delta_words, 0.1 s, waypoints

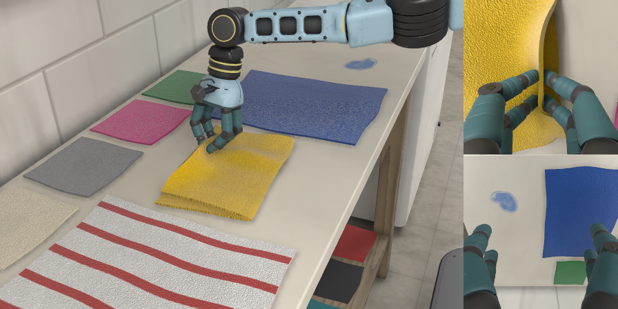R 252 257 1216, 0 100 0, -44 0 -90, 112, tips 19 -66 131, 19 66 131, -19 66 131, -19 -66 131. L -67 491 867, -22 96 -14, -84 -12 52, 0, tips 19 5 132, 19 -8 130, -19 -8 131, -19 7 132. Camera 536, -3 51 86, 100 6 0

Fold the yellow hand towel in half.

R right 0 tipaway 0 L near 1 tipnear 1t500466474i500543463m500543461r500455457
